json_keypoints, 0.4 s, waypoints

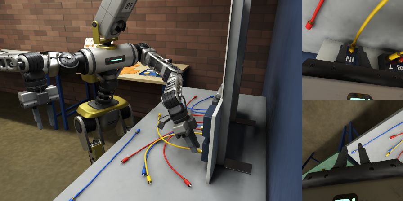R 313 -430 207, 14 0 -99, 0 100 0, 28. L 621 -3 67, 44 19 -88, -39 92 0, 28. Base. Camera 1080 -639 569, -69 62 -37, 67 74 -1
{"right": {"points": [296.6, -430.8, 325.8, 312.8, -454.6, 206.8, 312.8, -406.1, 207.0]}, "left": {"points": [567.8, -26.0, 172.2, 611.3, 19.3, 67.1, 630.3, -24.9, 67.0]}, "base": [0.0, 0.0, 0.000]}

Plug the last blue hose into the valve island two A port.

{"right": {"points": [296.4, -430.8, 325.7, 312.6, -454.6, 206.7, 312.6, -406.2, 206.9]}, "left": {"points": [513.6, -36.2, 223.5, 555.1, 7.0, 116.7, 572.6, -37.8, 116.2]}, "base": [0.2, 0.0, 0.000]}
